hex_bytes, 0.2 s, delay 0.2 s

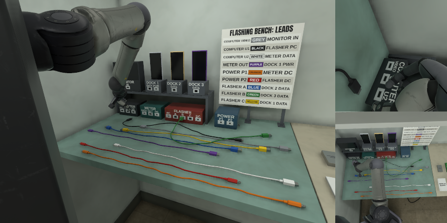R -226 289 919, 40 83 39, -70 0 72, 16, tips 13 20 105, 13 59 105, 5 37 62, -8 34 56. Base. Camera 362, -2 33 95, 100 5 0

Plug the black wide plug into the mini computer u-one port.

81E7FD82671F7586F4CEA800800800800800800800800800800800800800800800
